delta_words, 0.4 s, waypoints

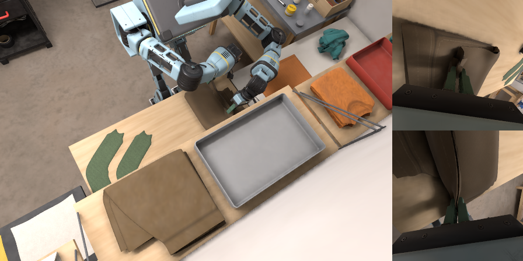R 197 1196 741, -43 86 -27, -73 -50 -46, 5. L 302 1189 566, -43 86 -27, -72 -51 -46, 10. Base. Camera 1988, 10 93 35, 99 -10 0

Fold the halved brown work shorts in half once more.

R right 0 tipaway 0 close 2 L left 1 down 1 near 1 tipaway 0 close 8 B500500500
